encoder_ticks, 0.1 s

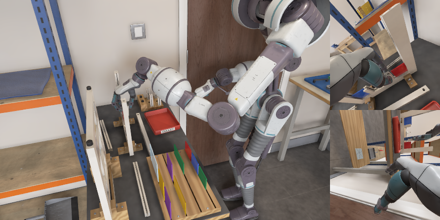R joints -38 6 -5 134 -28 -38 -25, 300 -268 -19, 37 -63 -69, 86 52 -1, 119, tips 21 -14 152, 30 130 154, 6 130 154. L joints 49 20 -52 97 14 -84 56, 728 1 129, 5 -3 -100, -100 -7 -4, 20, tips 30 -36 155, 29 -70 154, 6 -84 154. Torso joints 568. Base. Camera 643 1110 774, -9 -85 -53, -99 13 -4
1610,2120,1994,3575,1730,1618,1760,119,21,-14,152,30,130,154,6,130,154,2610,2280,1459,3155,2209,1091,2680,20,30,-36,155,29,-70,154,6,-84,154,568,0,0,2048

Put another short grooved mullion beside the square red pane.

1610,2120,1994,3575,1730,1618,1760,119,21,-14,152,30,130,154,6,130,155,2608,2284,1463,3121,2213,1131,2663,5,32,-57,149,29,-52,146,6,-85,155,568,0,0,2048
